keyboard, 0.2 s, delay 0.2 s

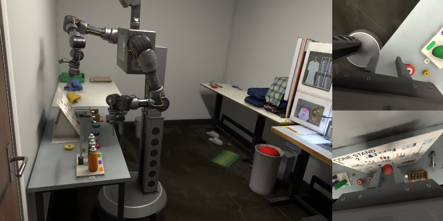R -618 424 1676, -24 97 -9, -34 0 94, 27. L -252 656 1469, 15 98 -15, -71 0 -70, 46. Base. Camera 750, 3 31 95, 100 -9 0

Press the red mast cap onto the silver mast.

R> x9 B 0 0 2.9
